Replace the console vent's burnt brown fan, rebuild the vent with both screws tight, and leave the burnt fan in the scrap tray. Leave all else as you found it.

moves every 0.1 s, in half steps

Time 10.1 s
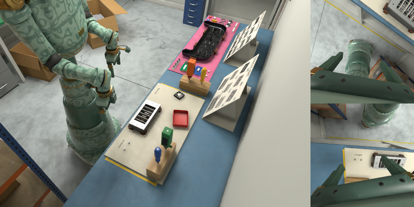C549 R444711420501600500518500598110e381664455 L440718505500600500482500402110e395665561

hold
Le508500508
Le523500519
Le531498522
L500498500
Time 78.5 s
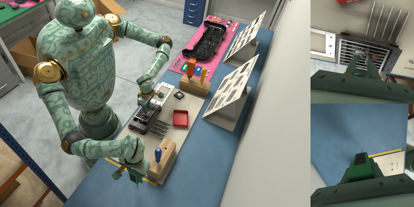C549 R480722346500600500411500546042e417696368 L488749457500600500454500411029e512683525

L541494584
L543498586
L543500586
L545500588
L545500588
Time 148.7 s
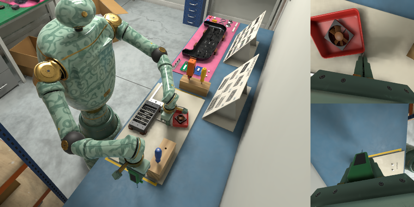C549 R480722346500600500411500546042e417696368 L518762440500600500454500411002e505693510

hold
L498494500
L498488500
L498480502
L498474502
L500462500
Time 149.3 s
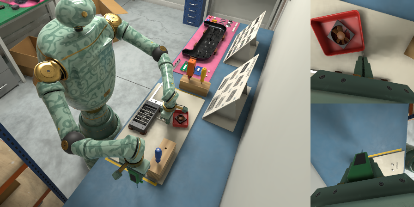C549 R480722346500600500411500546042e417696368 L517759440500600500454500411003e506691510

L498450502
L485446517502500496500
L470450532506500494500
L456468544508500494500
L447488553508498496500
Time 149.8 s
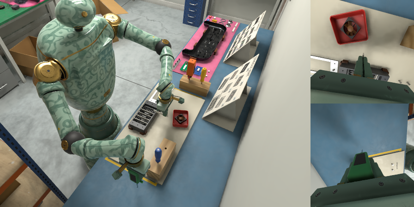C549 R480722346500600500411500546042e417696368 L512747445504600502454504411002e510684516

L443498557506498496500
L443502557506500494500
L449512553508500494500e503504524
L460520542508498496500
L475520523
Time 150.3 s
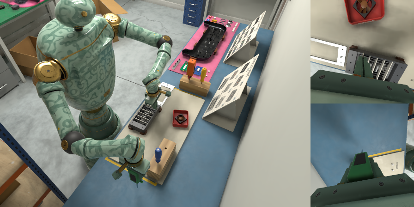C549 R480722346500600500411500546042e417696368 L498749459510599508455511411002e512683524

L490512509
hold
L500500500500500498500
hold
hold
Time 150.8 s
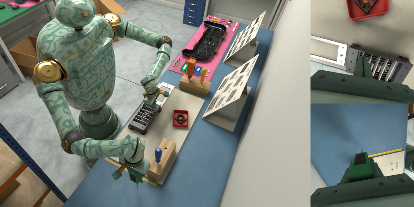C549 R480722346500600500411500546042e417696368 L497750460510599509456512411002e512684524

hold
L500504502
L500510502
L500508502500498500500
L498504500500494500500
L498504500500492500500
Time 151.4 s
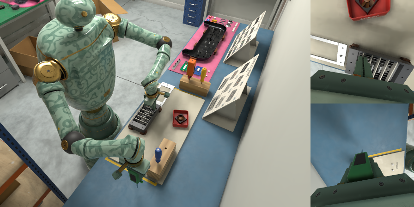C549 R480722346500600500411500546042e417696368 L497752460510599509457512411002e511685524

L498504500498492500500
L496504500
L494504502500500500500
L494504500500502502500
L496502500500504502500
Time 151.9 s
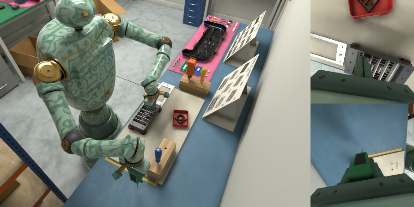C549 R480722346500600500411500546042e417696368 L497753460509599509459512410002e511685524

L496504498500506504500
L496504496502506504500
L494504496502506502500
L496504498498506502500
L500506500490502509500
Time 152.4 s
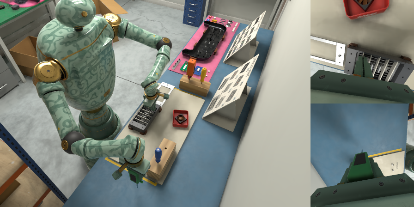C549 R480722346500600500411500546042e417696368 L497753459508599510454512412002e511686523

L502502504485498513500
L502500504489498511500
hold
hold
hold
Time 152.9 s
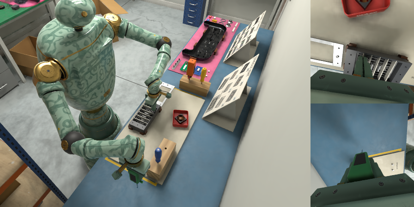C549 R480722346500600500411500547042e417696368 L497754460501600502454502411002e511688529

L500506502498500500500
L500510502496500502500
L500512502
L500510500
L500506500
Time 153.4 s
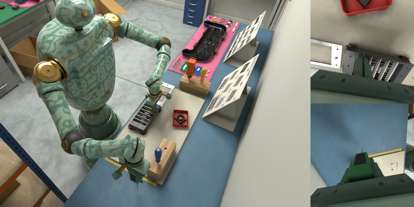C549 R480722346500600500411500546042e417696368 L497756460500600500454500411002e510690530

hold
hold
L500502502498500500510
hold
L498500500
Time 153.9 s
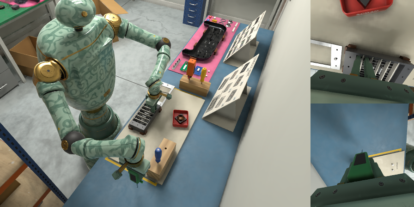C549 R480722346500600500411500546042e417696368 L497757460500600500454500411012e510691530

hold
hold
L498496502
L500490502
L500486502
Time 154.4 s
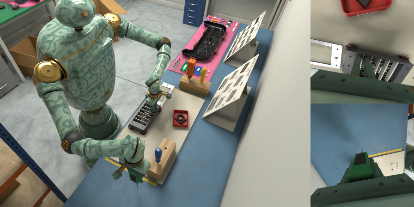C549 R480722346500600500411500546042e417696368 L497755460500600500454500411012e511690530

L500482504500504500540
L505478520500524500540
L512476539500548500540
L515484551500558500540
L517492557502558500540
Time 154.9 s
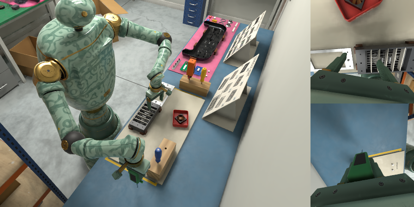C549 R480722346500600500411500546042e417696368 L500751469500600499426499432100e512687538

L517498559502560500521e495506560
L517500559500560500500
L517500559500558500500
L517498559500558500500
L517500559502560500500
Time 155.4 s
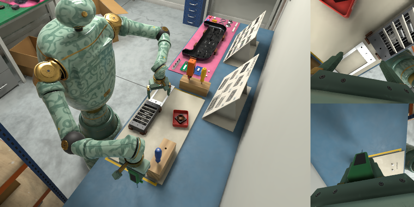C549 R480722346500600500411500546042e417696368 L505751485500600499402499482110e510688555

L517500557502558498500
L519502559500558498500
L517504559500558500500
L515512553500560500500
L512524543502554500500
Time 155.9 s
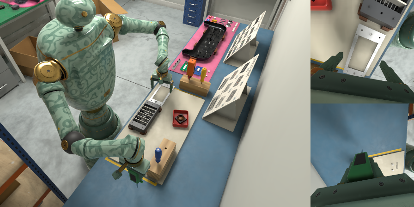C549 R480722346500600500411500546042e417696368 L510753500500600500407500537110e505686570

L509526526502534500500
L502522508
L498516500
L498510500
hold
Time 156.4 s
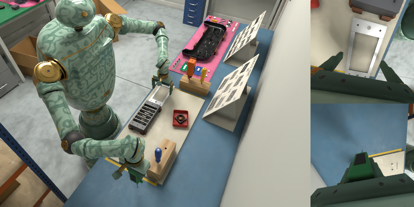C549 R480722346500600500411500546042e417696368 L510758502500600500411500546110e503688572

hold
hold
L498510500
L498518500
L498522502
L498522502
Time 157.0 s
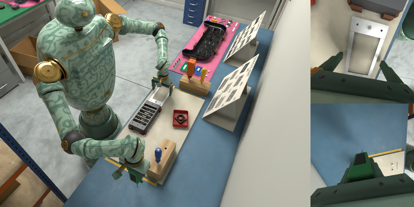C549 R480722346500600500411500546042e417696368 L510761502500600500411500546110e502690572

L498518500
L498512500
L498506500
L498502502498498500500
hold
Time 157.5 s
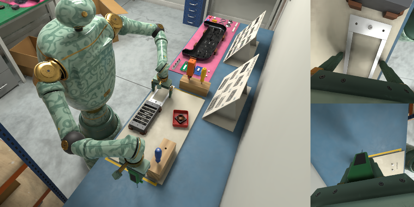C549 R480722346500600500411500546042e417696368 L510764502500600500411500545110e502692572

L500498500500500500460
L500498500500500500460
L500498500500500500460
L498498502500500500490
L498498500500500500490
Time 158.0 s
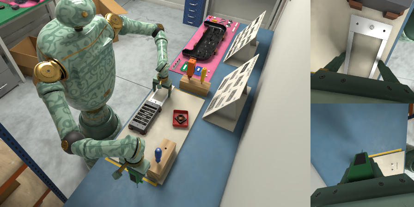C549 R480722346500600500411500546042e417696368 L510764502500600500411500545095e502692572

L500500500500500500490
hold
hold
hold
hold
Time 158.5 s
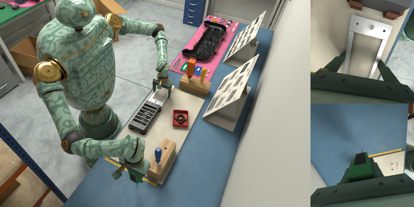C549 R480722346500600500411500546042e417696368 L510764502500600500411500545095e502692572

L498494502
L498488502
L500482500
L500476500
L498464500
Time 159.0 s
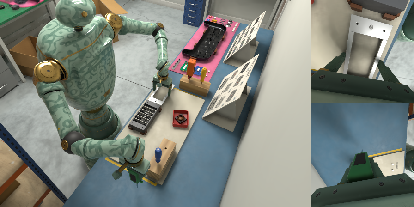C549 R480722346500600500411500546042e417696368 L510761502500600500411500545095e502690572

L496452498
L487452479
L476460455
L466478434
L460490422
